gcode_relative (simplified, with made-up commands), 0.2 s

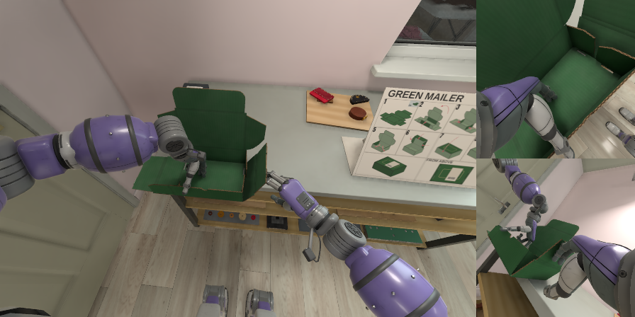R 364 -68 872, 52 53 -67, 47 48 74, 55, tips 15 12 124, 24 81 125, 6 82 126, -10 40 66. L 388 175 840, -46 9 -88, -86 20 47, 96, tips 15 19 120, 22 -95 127, 6 -97 125, -10 -40 66. Base. Head 5 55. Camera 115 6 1383, 57 5 -82, 9 -100 0

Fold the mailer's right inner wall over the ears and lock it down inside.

T1 G91 G1 X3.2 Y-2.0 Z12.3 A-1.0 B1.3 C2.6 S55.5
